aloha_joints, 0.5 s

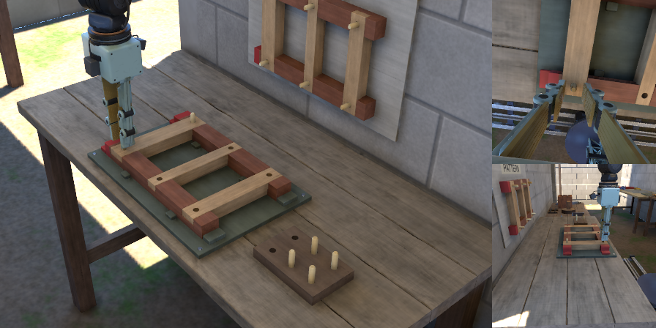R joints -22 41 116 0 22 22, 660 261 892, 0 0 -100, 0 -100 0, 34. Torso joints 164. Camera 74 -920 1693, 52 64 -57, 78 -63 0
[-0.391, 0.724, 2.033, 0.007, 0.386, 0.385, 0.19, 0.164]

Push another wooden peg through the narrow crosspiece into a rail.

[-0.297, 0.624, 2.031, 0.007, 0.489, 0.292, 0.19, 0.164]
